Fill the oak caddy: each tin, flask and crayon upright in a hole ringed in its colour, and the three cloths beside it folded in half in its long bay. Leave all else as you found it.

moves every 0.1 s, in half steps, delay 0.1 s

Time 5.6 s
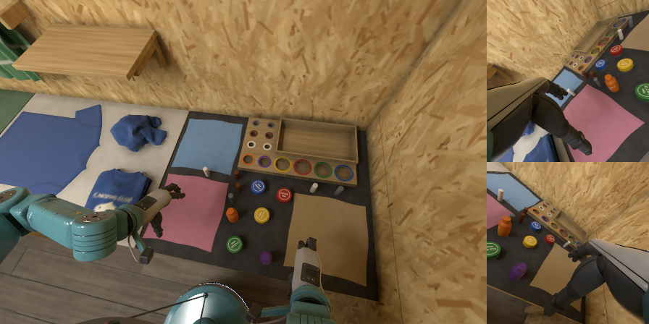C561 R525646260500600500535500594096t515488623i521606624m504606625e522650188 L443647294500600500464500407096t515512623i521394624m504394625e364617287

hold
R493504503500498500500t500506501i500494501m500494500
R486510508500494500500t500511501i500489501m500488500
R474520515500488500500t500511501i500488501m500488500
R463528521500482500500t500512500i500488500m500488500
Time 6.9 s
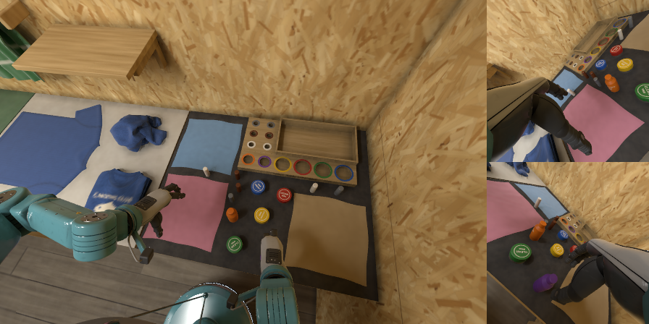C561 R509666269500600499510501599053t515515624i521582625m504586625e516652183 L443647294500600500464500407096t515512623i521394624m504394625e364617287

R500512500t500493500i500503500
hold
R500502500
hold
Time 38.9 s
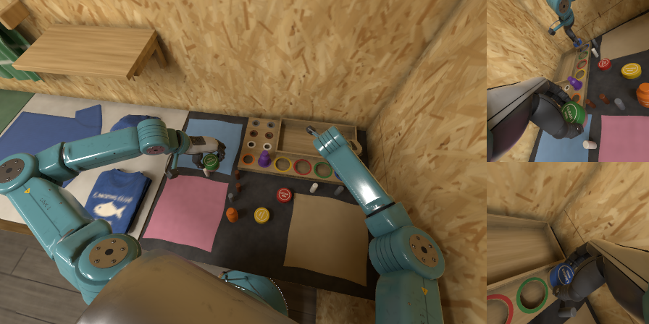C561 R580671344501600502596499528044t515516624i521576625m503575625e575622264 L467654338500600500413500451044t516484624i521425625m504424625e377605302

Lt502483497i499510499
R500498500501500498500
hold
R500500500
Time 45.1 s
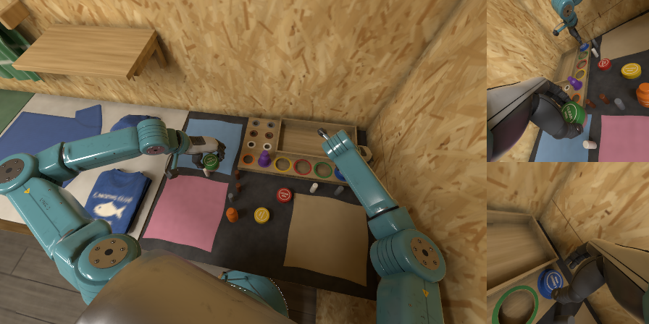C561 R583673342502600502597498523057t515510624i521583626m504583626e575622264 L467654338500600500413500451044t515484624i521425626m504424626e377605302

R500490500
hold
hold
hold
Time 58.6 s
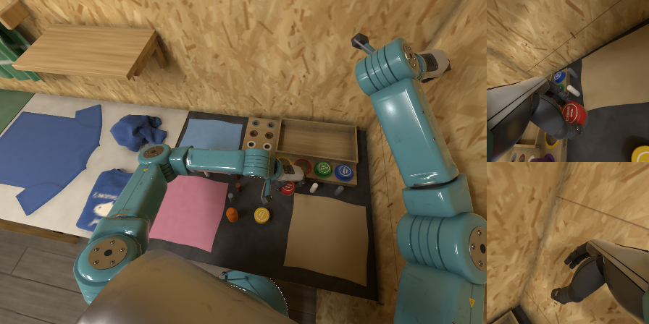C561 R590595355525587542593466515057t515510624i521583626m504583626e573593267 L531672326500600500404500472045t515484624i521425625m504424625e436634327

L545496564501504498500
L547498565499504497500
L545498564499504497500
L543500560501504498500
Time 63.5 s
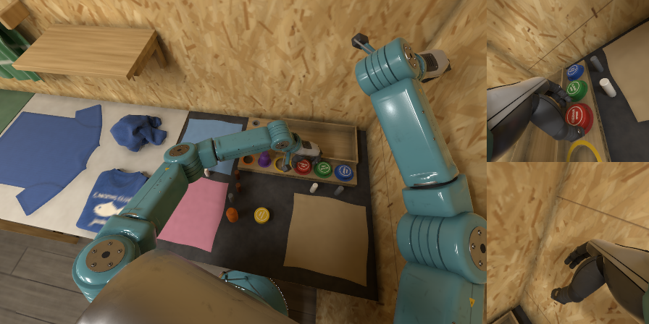C561 R590595355525587542593466516057t515510624i521583626m504583626e573593267 L547680349502600500403502477056t515489624i522418625m504418625e453634326

L476448471
L461468457
L450488445499502502500
L444502439
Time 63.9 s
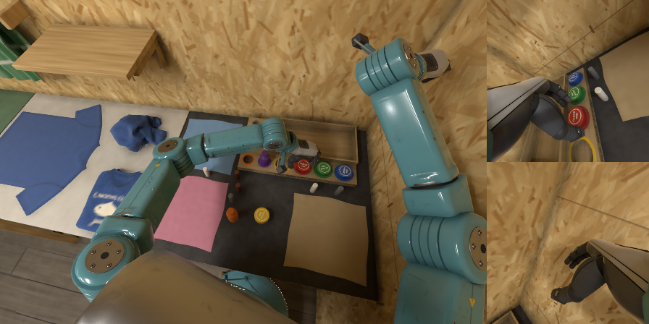C561 R590595355525587542593466516057t515510624i521583626m504583626e573593267 L539671340502600500403502477056t515489624i522418625m504418625e443631328

L445502437
L445502437499500502500
L445502437e450500497
L444502439
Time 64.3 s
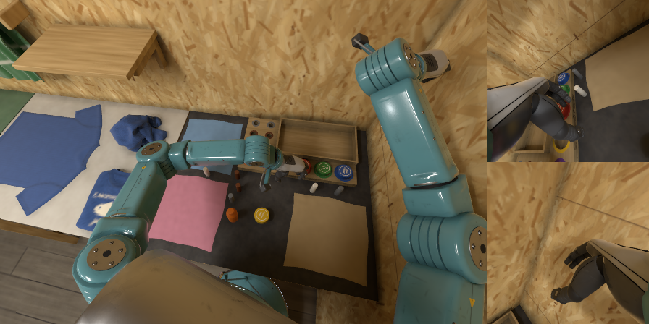C561 R590595355525587542593466516057t515510624i521583626m504583626e573593267 L527672326501600500403501477056t515489624i522418625m504418625e431633327

L444502439499500502500
L445502437
L447502438
L448502444
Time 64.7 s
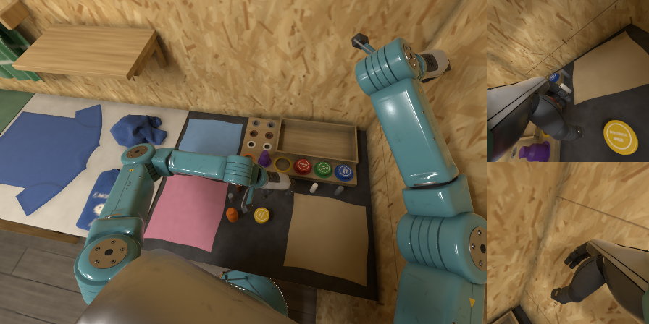C561 R590595355525587542593466516057t515510624i521583626m504583626e573593267 L517672315501600500403501477056t515489624i522418625m504418625e423633326

L454506450
L463518458
L473530469
L485534483501502503500
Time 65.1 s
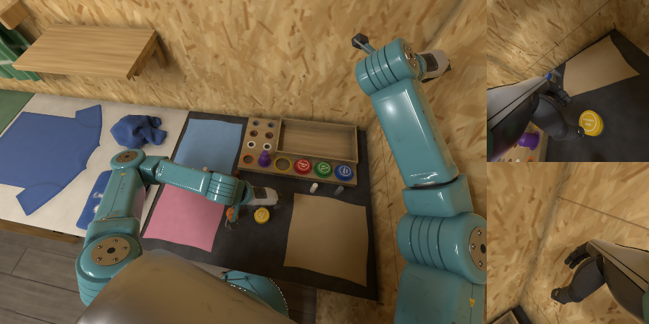C561 R590595355525587542593466516057t515510624i521583626m504583626e573593267 L508674305501600500403501477056t515489624i522418625m504418625e415635323

L493532493
L499524497499500502500
L500516500
L500508500
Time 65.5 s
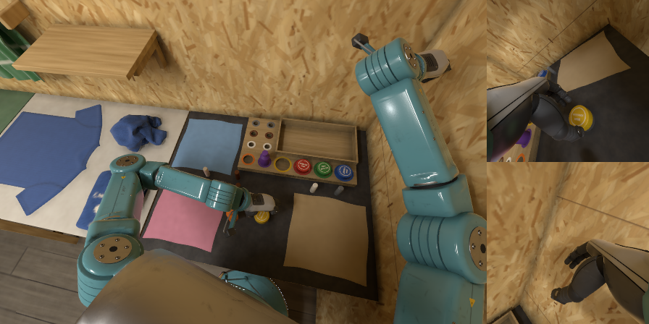C561 R590595355525587542593466516057t515510624i521583626m504583626e573593267 L506680303499600500403499478056t515489624i522418625m504418625e414638321

hold
hold
L500502500t500502500i500497500m500497500
L500504500t500504500i500495500m500495500
L500510500t500504500
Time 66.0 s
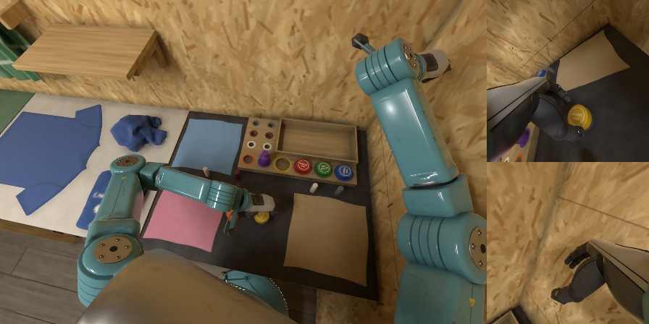C561 R590595355525587542593466516057t515510624i521583626m504583626e573593267 L506681303499600500403499478059t515490624i522416625m504416625e413638320

L500514500
L501518498501500498500
L501520498
L502520501
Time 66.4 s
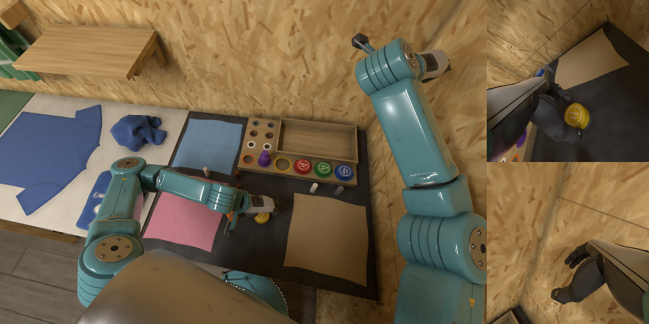C561 R590595355525587542593466516057t515510624i521583626m504583626e573593267 L506685303500600500403500478065t515493624i522413625m504413625e413640319

L500516500
L501510498
L500506500
hold
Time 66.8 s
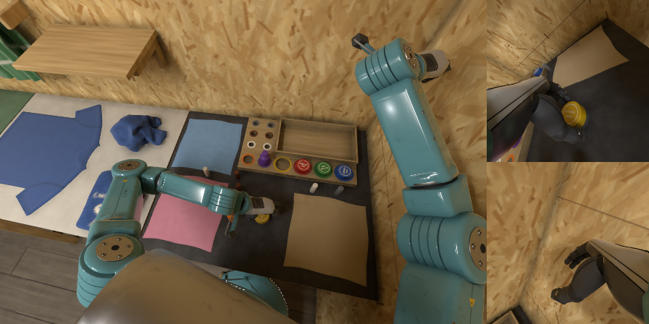C561 R590595355525587542593466516057t515510624i521583626m504583626e573593267 L507687303500600500403500478065t515493624i522413625m504413625e413641318

L500502500
hold
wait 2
Lt500495500i499505500m500505500
hold
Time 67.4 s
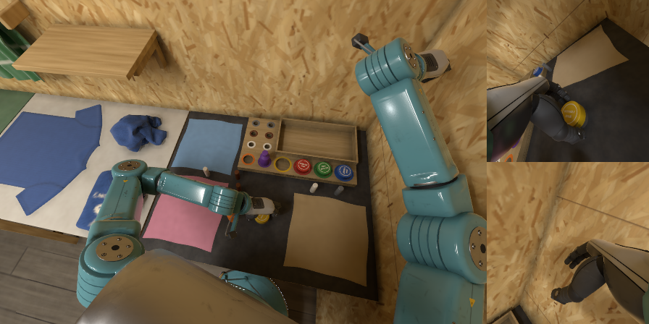C561 R590595355525587542593466516057t515510624i521583626m504583626e573593267 L507688303500600500403500478065t515493624i522413625m504413625e413641318

Lt500495500i500505500m500505500
Lt500496500i500505500m500505500
Lt500496500i500505500m500505500
Lt500496500i500505500m500505500
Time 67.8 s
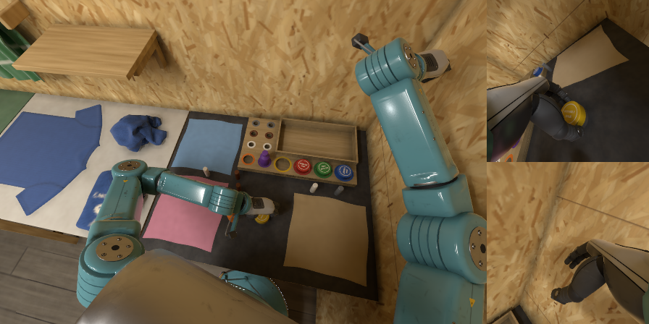C561 R590595355525587542593466516057t515510624i521583626m504583626e573593267 L507688303500600500403500478051t515487624i521421625m504421626e413641318

Lt500496500i500505500m500505500
Lt500501500i500505500m500505500
Lt500497500i500502500m500501500
Lt501489499i500504499m500502499
Lt501482497i500507498m500503498
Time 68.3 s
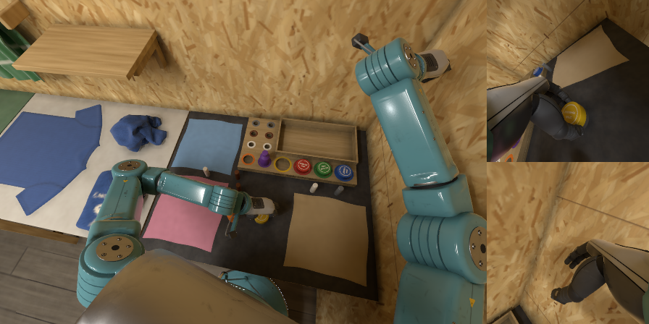C561 R590595355525587542593466516057t515510624i521583626m504583626e573593267 L507688303500600500403500478047t515486625i521425626m504424626e413641318

Li500508498
Lt501483497i499511498m500507498
Lt501485498
hold
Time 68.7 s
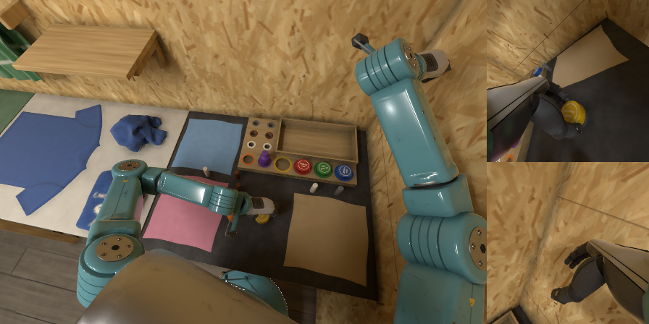C561 R590595355525587542593466516057t515510624i521583626m504583626e573593267 L507688303500600500403500478044t515483624i521424625m504423625e413641318

Lm501507499
hold
L500498500
L500488500e502488508
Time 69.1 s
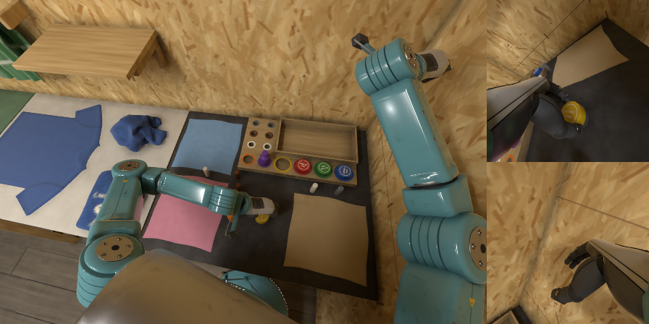C561 R590595355525587542593466516057t515510624i521583626m504583626e573593267 L507688303500600500403500478044t515484624i521425625m504424625e413641318

L500474500
L500460500
L501448503
L507442519500498500500
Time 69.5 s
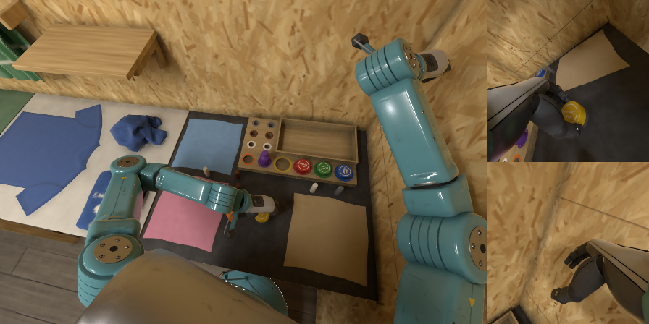C561 R590595355525587542593466516057t515510624i521583626m504583626e573593267 L507680303500600500403500478044t515484625i521425625m504425625e414637321

L515446536t500483497i500510499
L524466555
L532486570500498500500
L533498575
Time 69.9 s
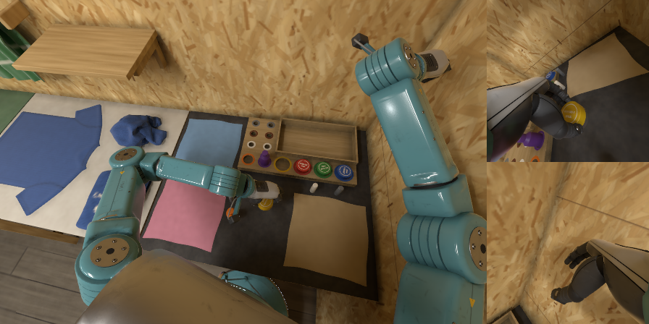C561 R590595355525587542593466515057t515510624i521583626m504583626e573593267 L510672312500600500403500477044t515484624i521425625m504424625e416633324

L535500576500498500500
L535502576500496500500
L533500575
L533500575
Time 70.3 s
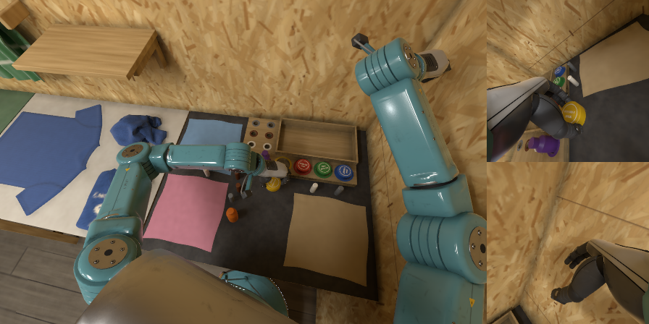C561 R590595355525587542593466515057t515510624i521583626m504583626e573593267 L518673328500600500403499475044t515484624i521425625m504424625e421632326

L532500577501496498500e536488511
L532500572
L528502568
L526510556502498501500
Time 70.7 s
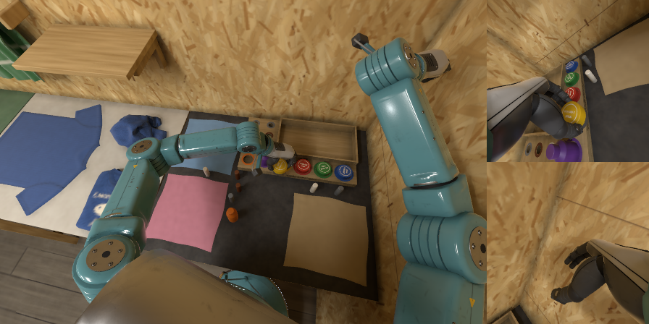C561 R590595355525587542593466515057t515510624i521583626m504583626e573593267 L525673346500600499404500473044t515484624i521425625m504424625e431630328

L519518545t502483497
L512526526
L505530510
L501526503
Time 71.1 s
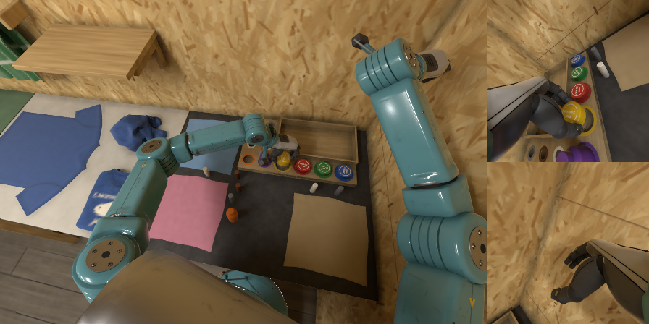C561 R590595355525587542593466516057t515510624i521583626m504583626e573593267 L528678352499600500404499472044t515484624i521425626m504424625e435631328

L500516500
L500508500
hold
hold
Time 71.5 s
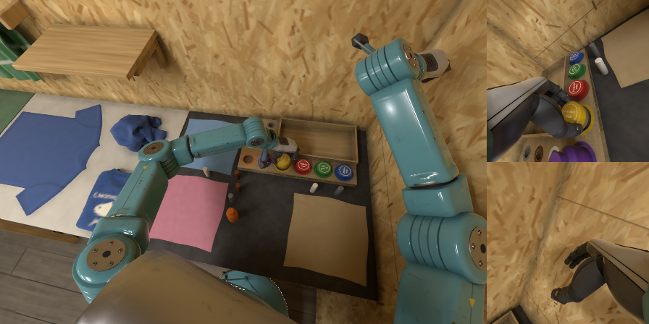C561 R590595355525587542593466516057t515510624i521583626m504583626e573593267 L528680352499600500404500472044t515484624i521425626m504424625e435632328

hold
L500502500
L503504499
L503508499
L503512499
L501516498
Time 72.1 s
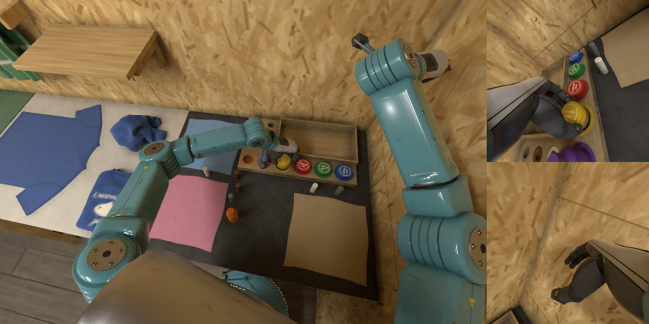C561 R590595355525587542593466516057t515510624i521583626m504583626e573593267 L528681352499600500404500472044t515484624i521425626m504424625e436633328

L500516500
L500514500
L500512500
L500510500
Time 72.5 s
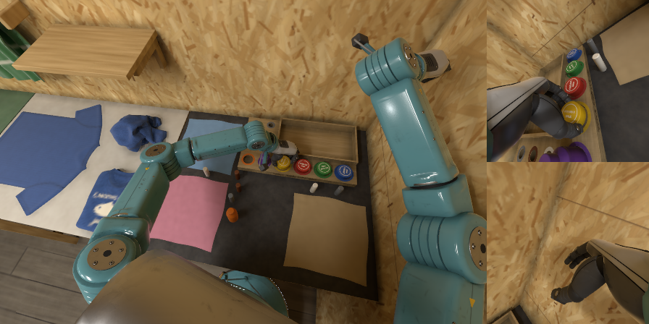C561 R590595355525587542593466516057t515510624i521583626m504583626e573593267 L529684352499600500404500472044t515484624i521425626m504424625e436634327

L500506500
L500504500
hold
hold
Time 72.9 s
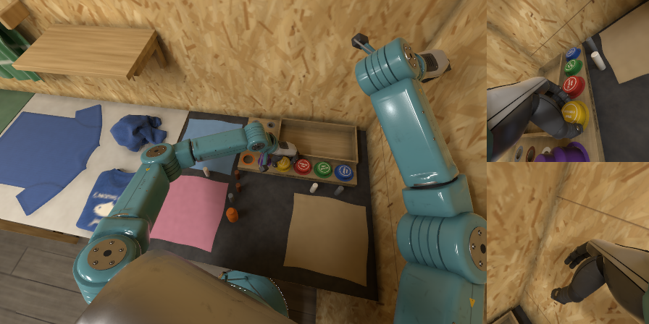C561 R590595355525587542593466516057t515510624i521583626m504583626e573593267 L529686352500600500404500472046t515485625i521424625m504424625e436635327

Lt501492499i500505499m500503499
Lt500500501i500501500m500501500
Lt500501500i500499500m500499500
Lt500501500i500498500m500498500
Lt500501499i500497500m500497500
Lt500502500i500497500m500497500
Lt500503500i500496500m500497500
Li500496500
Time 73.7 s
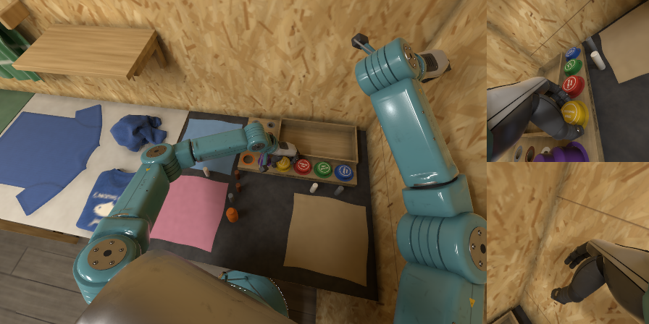C561 R590595355525587542593466516057t515510624i521583626m504583626e573593267 L529686352500600500404500472052t515488625i521421625m504420625e436635327

Li500496500
Lm500499500
hold
Li499500500m500498500
Li500501500
hold
Li500501500
L500498500i500501500
L500488500
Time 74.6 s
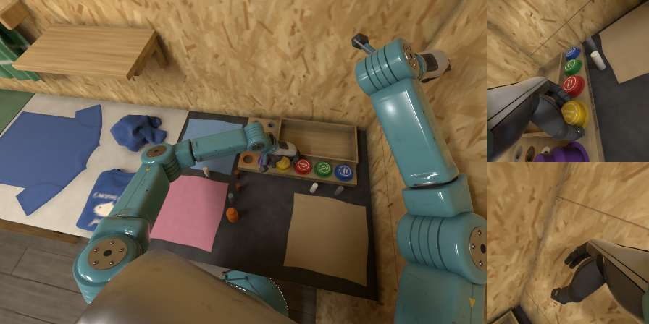C561 R590595355525587542593466516057t515510624i521583626m504583626e573593267 L529686352499600500404500472056t515489625i521418625m504418625e436635327

L500476500
L500462500t500499500m500501500
L503450499
L514442492498498499500
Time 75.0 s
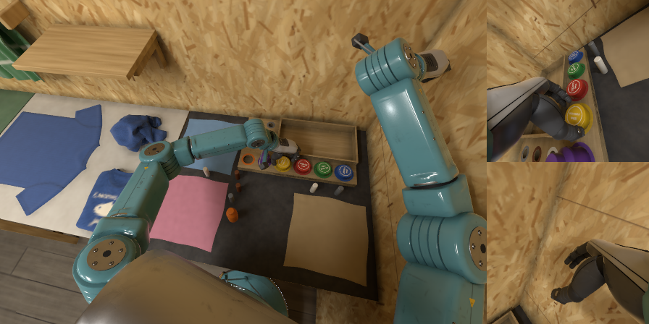C561 R590595355525587542593466516057t515510624i521583626m504583626e573593267 L529678352500600500404500472055t515489625i521419625m504419625e436632328

L527442484498496499500t500499500
L547462470500494500500e541482507
L564486462500492500500e556490502
L573500456500492500500
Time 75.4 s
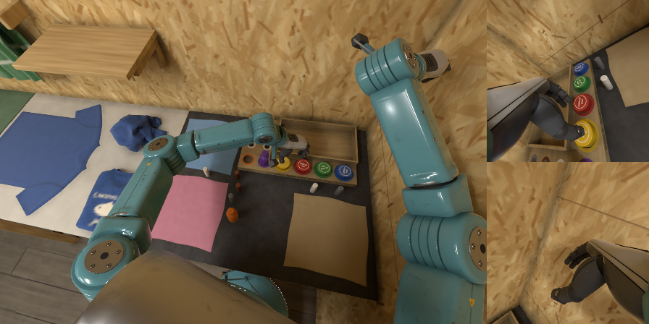C561 R590595355525587542593466515057t515510624i521583626m504583626e573593267 L538670347500600500405500468054t515488625i521419625m504419625e444629329

L573500456500492500500
L571502455500492500500
L573502456500492500500
L573500456500492500500
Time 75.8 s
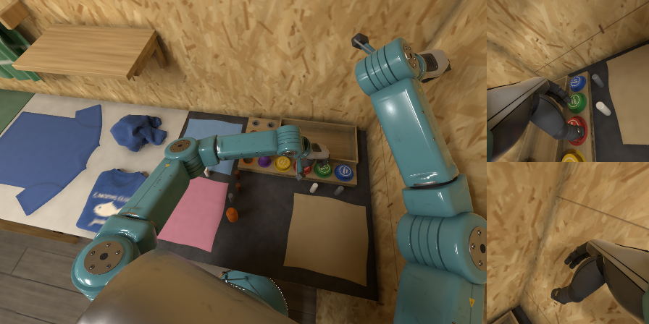C561 R590595355525587542593466515057t515510624i521583626m504583626e572593267 L554671337500600499407499462054t515488625i521419625m504419625e459630326

L572500458501492498500
L568500460501492498500
L561502463501492498500
L552506466500494500500
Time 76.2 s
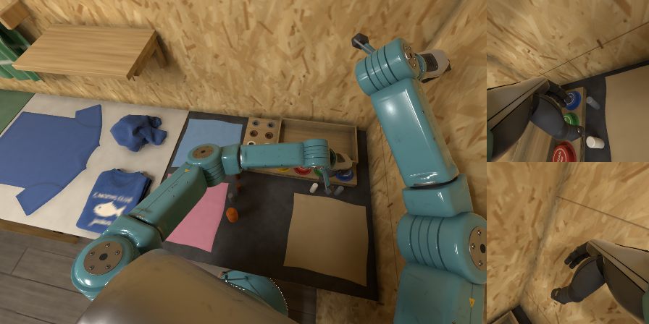C561 R590595355525587542593466515057t515510624i521583626m504583626e572593267 L568671329500600499410500457054t515488625i521419625m504419625e473629320

L543514473500494500500
L531520481
L519524488
L508522495
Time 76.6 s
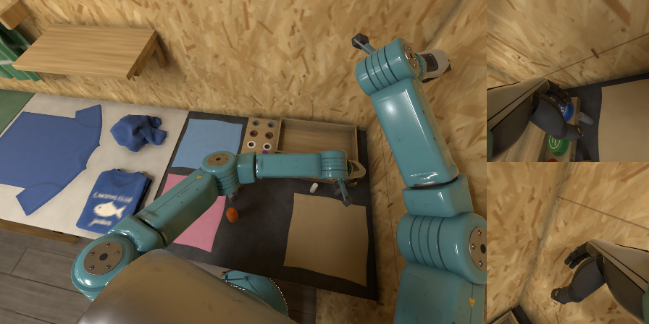C561 R590595355525587542593466515057t515510624i521583626m504583626e573593267 L575675324500600499411499454054t515488625i521419625m504419625e480630315

L503516499
L500508500
Le499494502
hold
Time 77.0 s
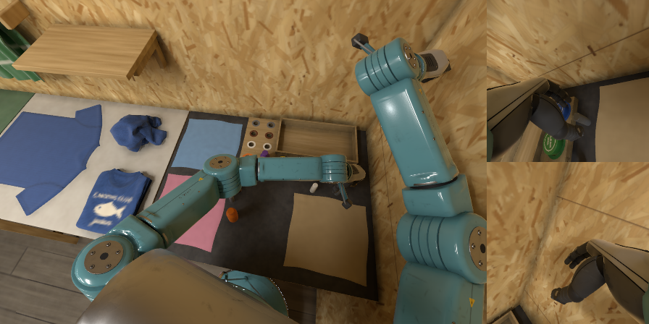C561 R590595355525587542593466516057t515510624i521583626m504583626e573593267 L575677324500600499411500455054t515488625i521419625m504419625e481631315

hold
L500502500500498500500
hold
hold
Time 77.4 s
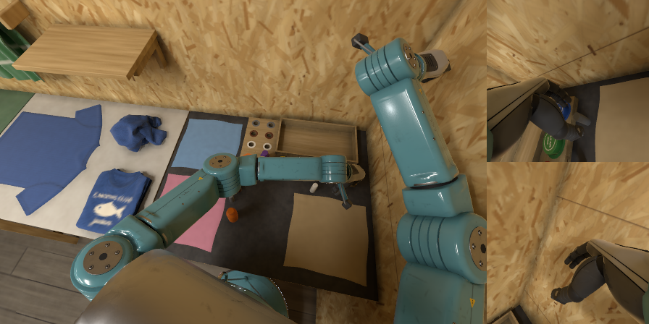C561 R590595355525587542593466516057t515510624i521583626m504583626e573593267 L575677324500600499411500454054t515488625i521419625m504419625e481631315

L500504500t500495500i500506500m500506500
L500512500t500489500i500511500m500511500
L500518500t500497500i500502500m500501500
L499522497t500491499i500505499m500502499
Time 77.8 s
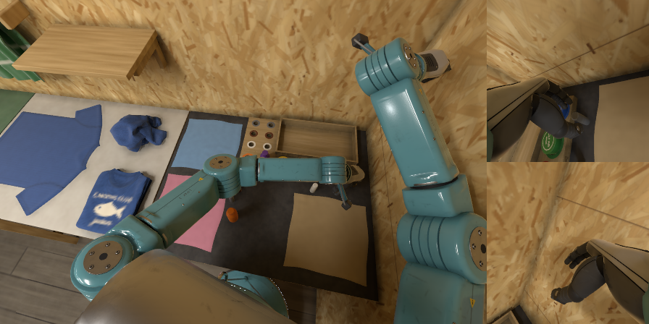C561 R590595355525587542593466516057t515510624i521583626m504583626e573593267 L575679324500600499411500454040t515481625i521426626m504426625e481632314

L499522497502502501500t500498500i500503500m500503500
L501518498t500496500
L500512500t500501500i500499500m500499500
L500508500t500493498i500504499m500501499
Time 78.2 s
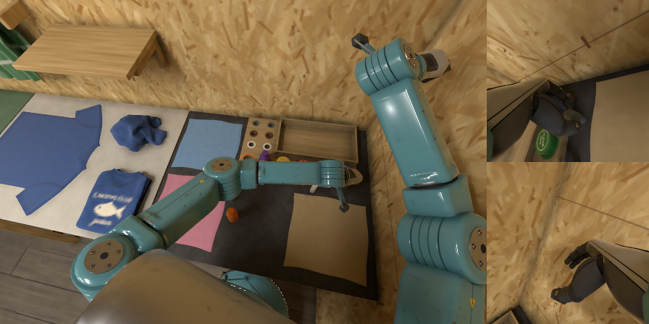C561 R590595355525587542593466516057t515510624i521583626m504583626e573593267 L575683324499600500411500455035t515478624i521429625m504428625e481633313

Lt500499500i500501500m500502500
Lt500496500i500503500m500503500
Lt500493499i500505499m500503500
Lt500502500i500499500m500500501
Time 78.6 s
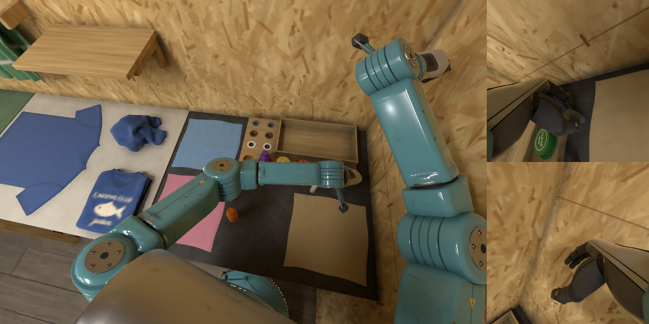C561 R590595355525587542593466516057t515510624i521583626m504583626e573593267 L575683324500600500411500455027t515473624i521432625m504430625e481633313

Lm500499500
Lt500499501i500502501m500505500
Lt500497501i500503501
Li500504500
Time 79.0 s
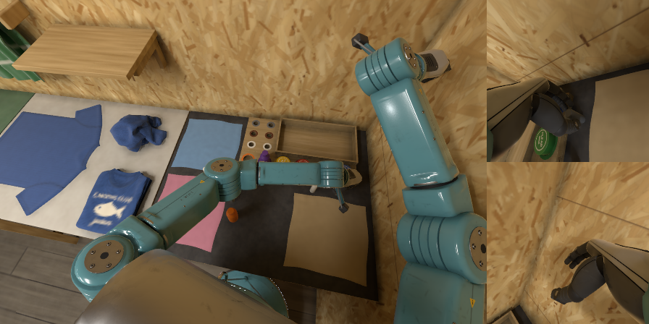C561 R590595355525587542593466516057t515510624i521583626m504583626e573593267 L575683324500600500411500455027t515474624i521432625m504432625e481633313

Lt500495500i500506500m500505500
Lt500495500i500506500m500505500
Lt500495500i500506500m500505500
Lt500495500i500506500m500505500
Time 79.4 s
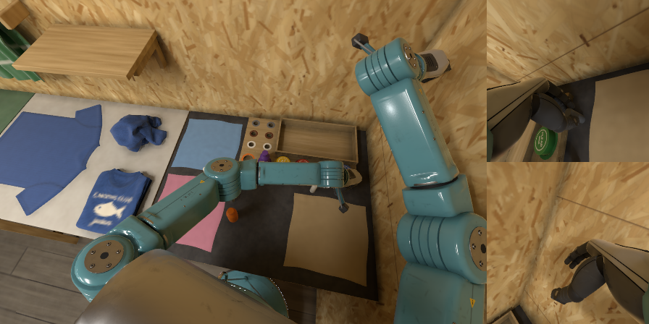C561 R590595355525587542593466516057t515510624i521583626m504583626e573593267 L575683324500600500411500455014t516468625i521439626m504439625e481633313

Lt499500500i500506500m500505500
Lt500497499i500502499m500500499
Lt500492497i499503498m500500499
Lt501487496i499504498m500501499
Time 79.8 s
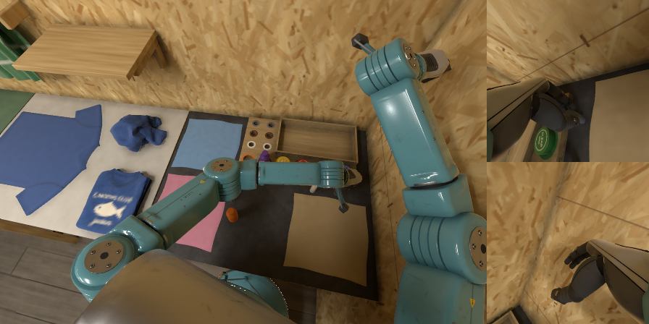C561 R590595355525587542593466516057t515510624i521583626m504583626e573593267 L575683324500600500411500455012t515468625i521441626m504440625e481633313

Lt501490497i499506498
Lt501493498i500506498
hold
hold
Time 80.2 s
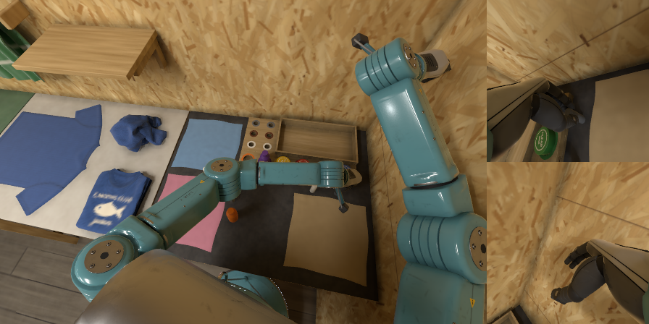C561 R590595355525587542593466516057t515510624i521583626m504583626e573593267 L575683324500600500411500455011t515466624i521441626m504440625e481633313

L500488500
L500474500
L500456500
L499444502
